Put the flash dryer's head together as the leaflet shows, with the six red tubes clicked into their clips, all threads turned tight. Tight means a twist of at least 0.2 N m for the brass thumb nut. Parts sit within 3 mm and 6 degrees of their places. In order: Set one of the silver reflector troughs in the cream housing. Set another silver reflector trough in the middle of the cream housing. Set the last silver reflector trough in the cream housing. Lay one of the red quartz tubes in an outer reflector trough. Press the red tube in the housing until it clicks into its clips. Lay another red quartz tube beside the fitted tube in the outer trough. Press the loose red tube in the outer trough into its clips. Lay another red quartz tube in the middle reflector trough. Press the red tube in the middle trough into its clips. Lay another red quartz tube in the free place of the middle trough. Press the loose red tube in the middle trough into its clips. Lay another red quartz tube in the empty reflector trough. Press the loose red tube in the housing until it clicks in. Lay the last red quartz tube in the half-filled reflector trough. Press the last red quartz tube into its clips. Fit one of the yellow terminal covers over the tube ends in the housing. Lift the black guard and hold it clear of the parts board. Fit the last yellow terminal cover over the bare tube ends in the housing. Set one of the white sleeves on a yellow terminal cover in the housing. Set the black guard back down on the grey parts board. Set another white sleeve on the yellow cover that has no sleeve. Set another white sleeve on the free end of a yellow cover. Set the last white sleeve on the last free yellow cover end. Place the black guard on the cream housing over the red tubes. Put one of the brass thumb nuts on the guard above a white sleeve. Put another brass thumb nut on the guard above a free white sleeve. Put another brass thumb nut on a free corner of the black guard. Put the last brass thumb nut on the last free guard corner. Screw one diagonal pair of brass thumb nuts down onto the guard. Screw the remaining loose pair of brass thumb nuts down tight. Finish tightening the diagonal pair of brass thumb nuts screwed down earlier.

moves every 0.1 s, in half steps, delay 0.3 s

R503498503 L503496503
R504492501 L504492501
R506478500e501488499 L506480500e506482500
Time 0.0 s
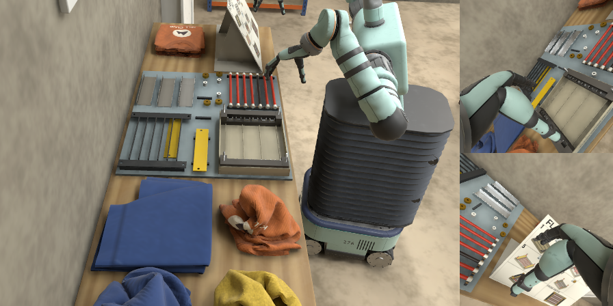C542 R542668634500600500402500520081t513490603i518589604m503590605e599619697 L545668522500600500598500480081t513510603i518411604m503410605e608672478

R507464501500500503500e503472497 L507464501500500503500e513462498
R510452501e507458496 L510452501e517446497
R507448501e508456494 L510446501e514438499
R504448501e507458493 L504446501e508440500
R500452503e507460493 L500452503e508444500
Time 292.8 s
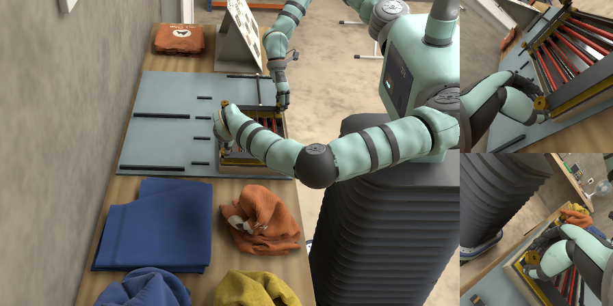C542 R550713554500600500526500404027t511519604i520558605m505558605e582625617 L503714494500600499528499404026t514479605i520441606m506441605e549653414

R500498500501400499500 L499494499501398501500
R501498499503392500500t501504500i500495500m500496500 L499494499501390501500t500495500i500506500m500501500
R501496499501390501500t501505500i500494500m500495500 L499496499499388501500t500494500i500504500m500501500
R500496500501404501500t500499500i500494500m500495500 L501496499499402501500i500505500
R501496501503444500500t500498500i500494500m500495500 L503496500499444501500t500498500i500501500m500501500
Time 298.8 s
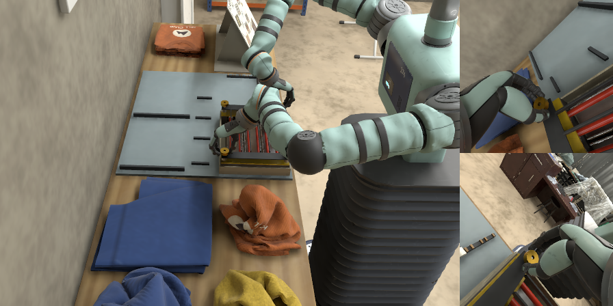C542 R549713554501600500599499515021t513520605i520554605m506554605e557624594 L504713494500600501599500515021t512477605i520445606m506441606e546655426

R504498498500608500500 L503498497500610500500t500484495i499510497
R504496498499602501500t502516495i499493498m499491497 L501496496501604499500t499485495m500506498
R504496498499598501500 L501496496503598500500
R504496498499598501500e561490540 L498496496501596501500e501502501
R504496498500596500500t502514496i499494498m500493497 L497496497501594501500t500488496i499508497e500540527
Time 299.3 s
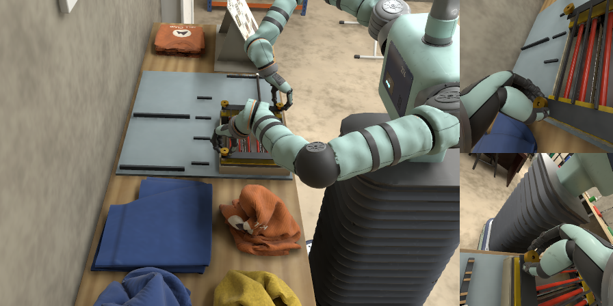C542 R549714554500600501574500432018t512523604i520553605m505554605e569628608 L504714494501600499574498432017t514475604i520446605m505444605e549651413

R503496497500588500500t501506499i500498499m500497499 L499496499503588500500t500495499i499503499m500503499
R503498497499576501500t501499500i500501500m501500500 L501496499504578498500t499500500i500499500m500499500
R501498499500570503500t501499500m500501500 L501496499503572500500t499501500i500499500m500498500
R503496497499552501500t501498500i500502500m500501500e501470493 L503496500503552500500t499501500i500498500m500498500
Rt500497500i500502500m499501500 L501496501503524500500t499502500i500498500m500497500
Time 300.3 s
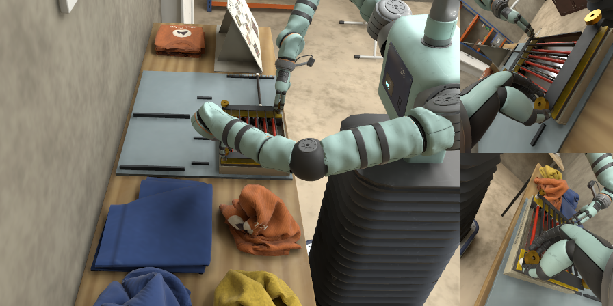C542 R549714554500600500467500406025t512519604i520556605m505558605e587620619 L504713494501600501468501405025t514479605i520443606m505441605e547659425

R503498497500492500500 L503496497499492501500t499499500
R501498499501466501500 L503496497499468501500e505492474
R503498500501442499500e490534505 L501498499500442500500t500499500
R503496497499430499500 L503498497500430500500
R503496497499420501500 L503500497500420500500t500500501i500499500
R501496499500412500500i500501500 L501496499500412500500t500501501
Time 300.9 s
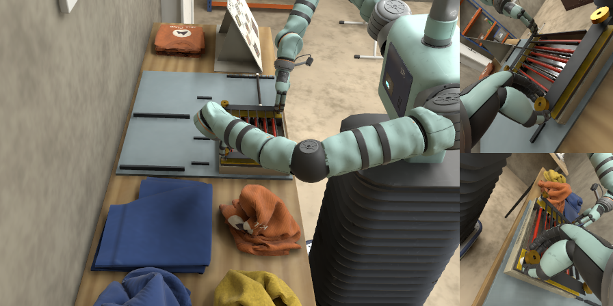C542 R549714554500600501478501402026t513520604i520559605m505559605e587621619 L504713494500600500478500402025t513479604i520442606m505442605e548658422

R500498500500410500500 L504496498501412499500m501499501
R500498500500410500500 L504496498503412500500t500501500e497490494
R501496499501410501500e436500451 L503496500501410501500m500499500
R501496499501402501500 L500496500501402501500
R500496500503394500500i500497500m500498500 L499494499501392501500t500496500i499504500m500504500
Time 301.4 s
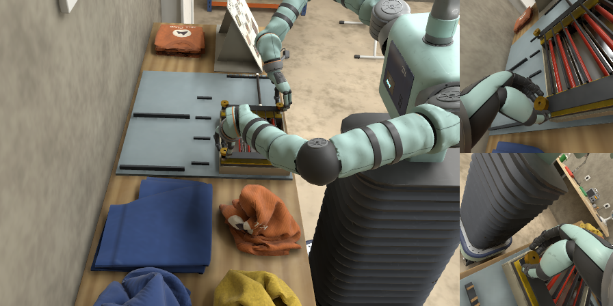C542 R550714554500600500551500414027t513520604i520559605m505559605e577628615 L504714494501600499551499414026t513480605i521441606m505442605e548648412

R500496500503390500500i500495500m500496500 L500494497499388501500t500495500i499506500m500505500
R500496500501400501500e446478426 L501496499499398501500t500495500i500506500m500505500
R500498500501440501500i500495500m500496500 L503496500499440501500t500500499i500501500
R503498500501490501500i500495500m500496500 L504496498499490501500t501494499i499503499m500503499
R504498498501548501500t500501500i499499500m500501500 L503498497499546499500t502487496i499506498m500506497
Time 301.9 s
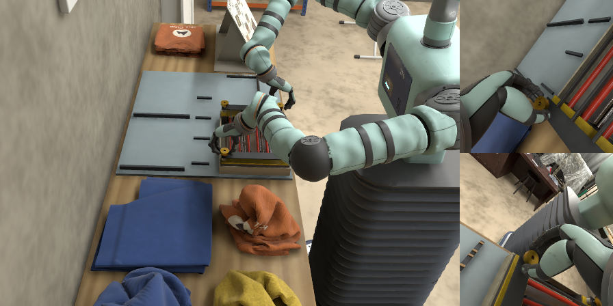C542 R549713554501600499600499491025t513519604i520557605m505557605e561626599 L504714494501600501600499491022t513478605i520444606m505443606e546652420

R503498500501590501500t500506499i499498499m500499499 L501498499499588499500t502483495i499509497m500508496
R503498500501606501500t501512497i499496498m500496498 L501496499500608500500
R503496500500606500500t501516496i499493498m500493498 L503496497500610500500t500485495i499509497m500508497
R504496498499602501500t501512497i499495498m500494498 L503496497501604501500
R504496498499596501500t502513496i499494498m500494497 L503496497503596500500
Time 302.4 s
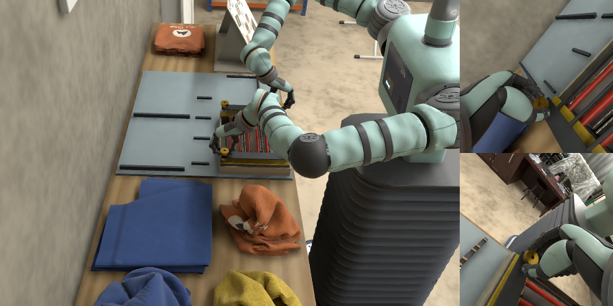C542 R549714554500600500596500472020t513521604i520553605m505555605e565627604 L504714494501600500596499473017t514475604i520446605m505445605e548652416

R504496498499592501500m500493497 L501496499503594500500
R503496497500594500500t502514496i499493498m500492497 L500496497501594501500
R503496497500590500500t501508499i499496499m500495499e548482525 L501494499501590501500t500492498i499504499m500505499
R504496498499580501500t500501500i500499500m500499500 L501494499503582500500t500499500i500501500m500501500
R503496500500572503500t500499500i500501500m500501500 L501496499503574500500t500501500i500499500m500499500
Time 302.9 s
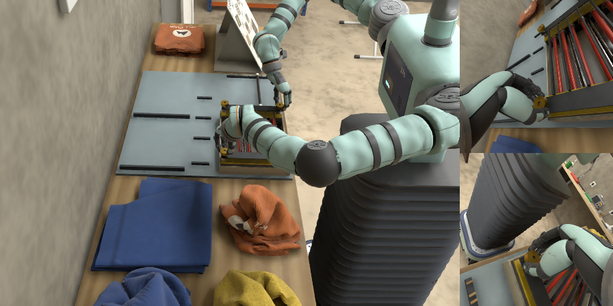C542 R549714554500600501543501410018t512523604i520552605m505554604e579628616 L504714494501600499543499410017t514475604i521446605m505445605e549650412

R504496498501550501500t500498500i500502500m500501500e507476498 L503496500503552500500t500501500i500499500m500498500
R504498498500496500500t501498500m500501500 L503496500500498500500t499502500i500498500m500498500
R501498499500450500500e487528499 L501496499497450500500m500498500
R503496497499430499500m499500499 L500498497499430501500i500498500e504474449
R503496497499420499500 L500498497500420500500i500498500
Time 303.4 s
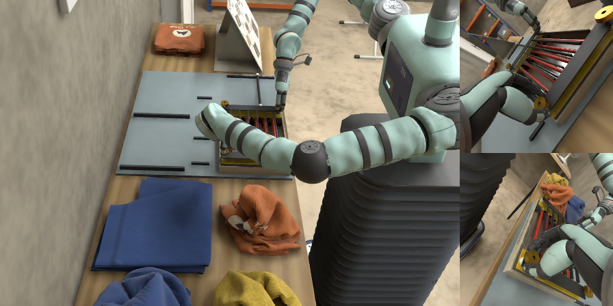C542 R550714554500600501474501403022t512522604i521554605m506557605e588622620 L504713494500600501475501403021t515478604i521445605m506443605e548658423

R501496499499412501500i500502500m500501500 L503494497500412500500
R501498499500410500500 L507498498500410500500t500501500e495454487
R501496499501410501500i500502500 L506496500503412500500e500496497
R500498500501408501500 L501498499503410500500i499499500
R500498497501400501500 L499496499501400501500t499501500
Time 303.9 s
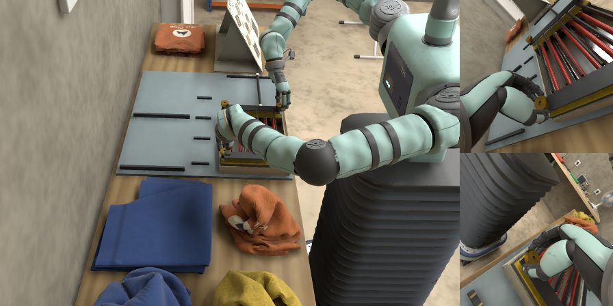C542 R550714554500600500537500407024t513520604i520555605m505557605e580628616 L503714494500600499538499407024t514479604i521442605m506441605e548648413

R501498499503394500500i500497500m500496500 L500494500499392501500t499496500i499505500m500501500
R500496500503390500500t500500501i500496500m500495500 L501494499499388501500
R500496500501404501500i500496500m500495500 L501496499499402501500t500496500i500506500
R500496500501444501500i500496500m500495500 L501496499499444501500t500499500i500502500m500501500
R503498500501496501500t500502500i500499500m500499500 L501496499499496501500t501494499i499504499m500504499
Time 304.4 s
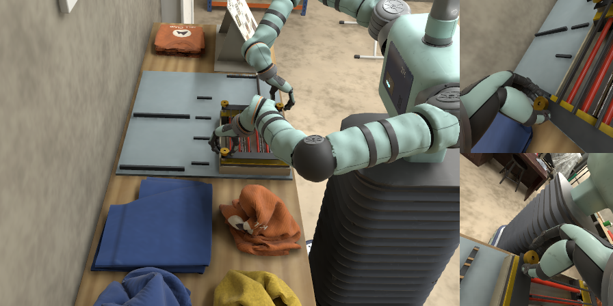C542 R550714554500600499596500473025t513520604i520557605m506558605e564628603 L504714494501600501596499472025t513479604i520442606m506441605e547650418

R503498500501552501500t500508498i499498499m500497498 L503498497500552500500t502488497i499506498m500506498
R501498499501592501500t501515496i499495498m499495497 L503498497500592500500t502485495i499507497m499507497e509494435
R501498499501608501500t502518495i499494498m499492497e555516565 L503498497500608500500t501485495i499508497
R503496500500606500500t501512497i499495499m499494498 L503498497500608500500t500486495
R504496498499598501500 L503496497501600501500
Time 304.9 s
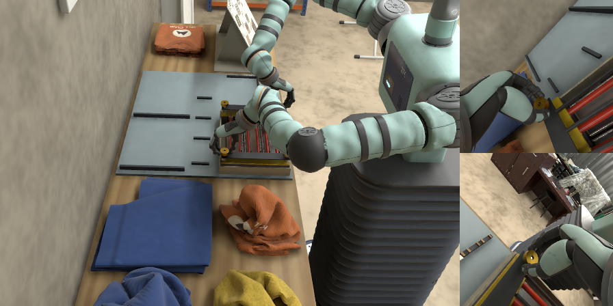C542 R550714554500600500600500499021t513520605i520553605m506554605e560627598 L504714494500600501600500500019t513476605i520445606m506444605e546652423

R504498498499592501500t501513497m500493497 L500496497503592500500
R504496498500590500500t502515496i499494498m500492497 L499496499501590501500t499487496e503516503
R503496497500590500500 L499496499501590501500e506552517
R503498497499588501500t502509498i499496499m500495498 L500496497503590500500t499492498i499505499m500503499
R503498500499580501500t500501500i500499500m500499500 L501496499504584498500t500498500i500501500m500501500
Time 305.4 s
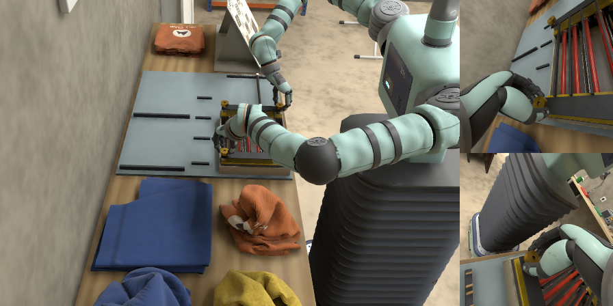C542 R550714554500600501557501418018t512522604i520552605m505554605e576629614 L504714494501600499558499419017t514475604i520446605m504444604e548647412

R503498500501574501500t500499500i500501500m500501500 L500496500503576500500t500501500i500499500m500499500
R504498498501552501500t500498500i500501500m500501500 L501496501501554501500t500501500i500499500m500498500
R504498498499498501500t500497500i500502500m500501500 L503496500500500500500t499502500i500498500m500497500
R501498499499450501500t500497500i500503500m500502500 L501496499500450500500m500498500
R501496499500428500500t500498500i500503500m500502499 L500498497500428500500t499500499m500501500
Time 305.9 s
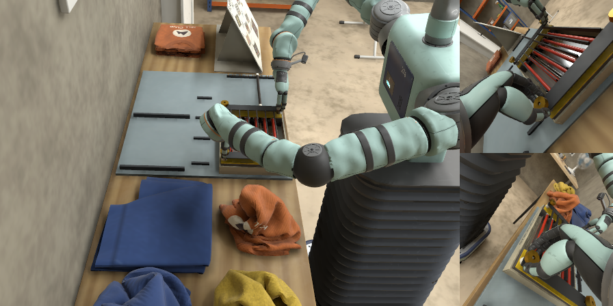C542 R550714554500600501482501402020t511522604i520554605m505556606e588625621 L504714494500600500483500401020t515476604i521445605m504444605e548658421

R503496497500418500500 L503498497500418500500m500501500e501460455
R503496497500408500500t501500500i500502500 L504496498500410500500
R501496499500406500500m500501500 L504496498500406500500e497458486
R501498499500408500500 L506496500501408499500e501504496
R500498500500404500500i500501500 L503496500501404501500t500501501i500499500
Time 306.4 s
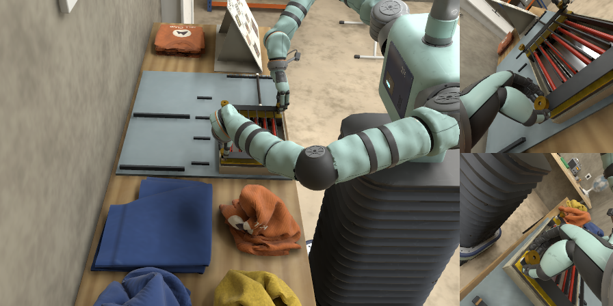C542 R550714554500600500521500402026t511519604i520557605m505558605e584628619 L503714494500600499522499402023t514478604i521443605m504442605e549653414

R500498500503396500500 L499496499501396501500
R499496499503392500500i500495500m500496500 L499496499501390501500t499498501i499505500m501499501
R501496499501390501500i500495500e438476426 L500496497499388501500t499496500
R500496500501410501500i500495500m500496500 L501494499499410501500t499495500i500506500m501499500
R500498500503454503500i500495500m500496500 L503494500499454501500t500498499i500502499m500501499
